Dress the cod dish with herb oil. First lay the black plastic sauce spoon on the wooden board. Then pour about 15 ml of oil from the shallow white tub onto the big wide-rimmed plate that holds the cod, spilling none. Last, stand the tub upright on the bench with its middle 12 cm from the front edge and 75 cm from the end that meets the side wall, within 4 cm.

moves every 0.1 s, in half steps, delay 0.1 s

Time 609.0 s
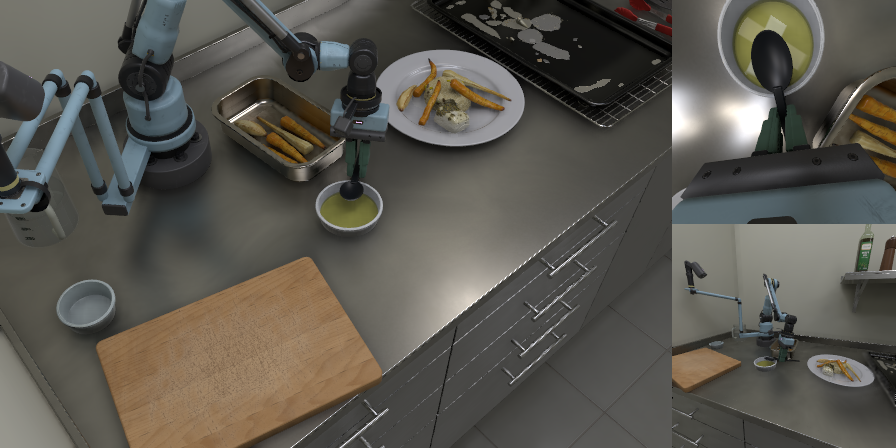C550 R509732474497598480401500516011

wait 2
R501480502506500498500
R503458500513500497500
R500436494519500497500
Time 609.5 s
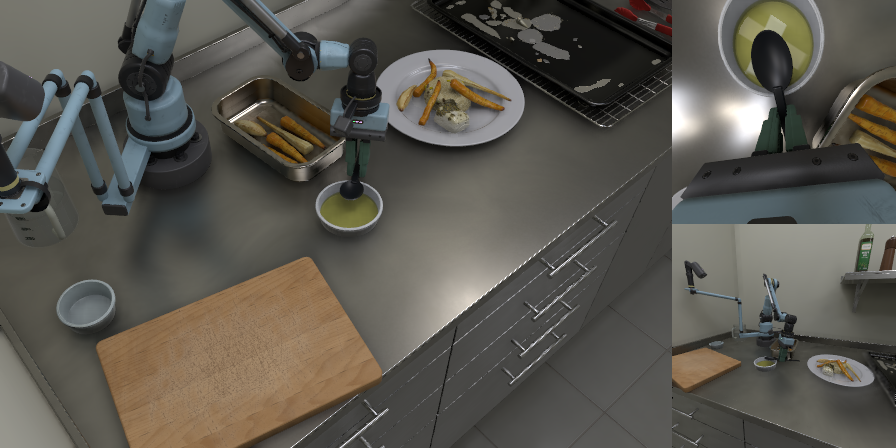C550 R509729474497598482401500516011

R496428480523502496500
R481448448516504497500
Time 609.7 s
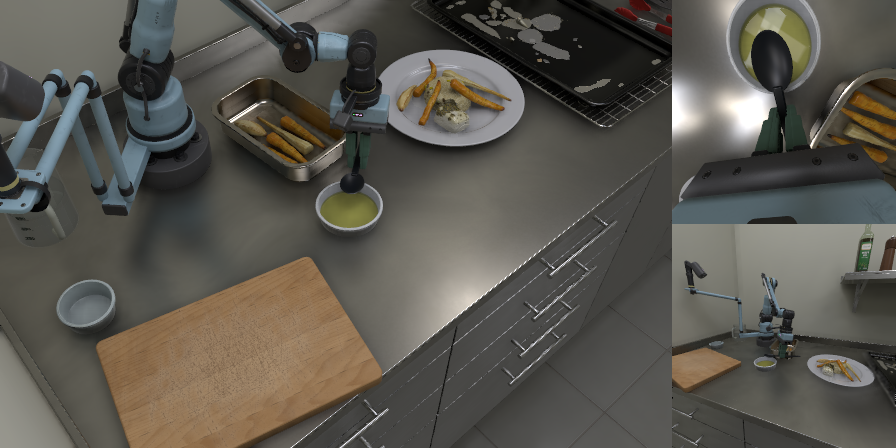C550 R509722473498599490401500516011

R467480415507508499500
R461500399503508500500
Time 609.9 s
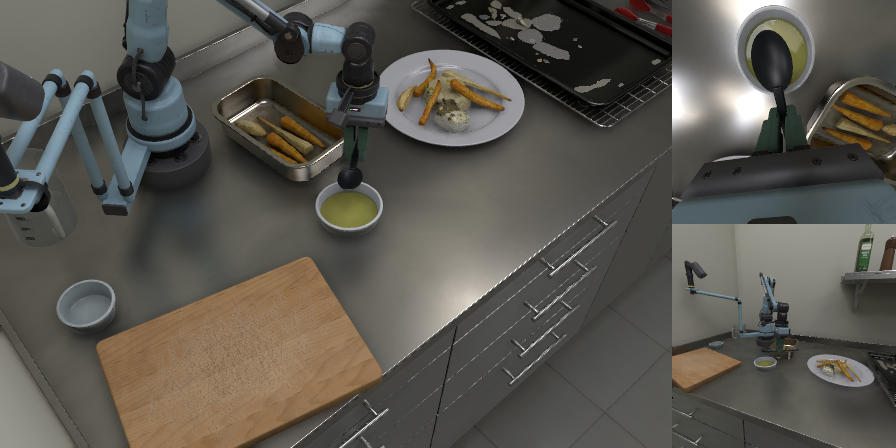C550 R507718467499600495402500518011

R458504396500508500500
R458504396498508501500
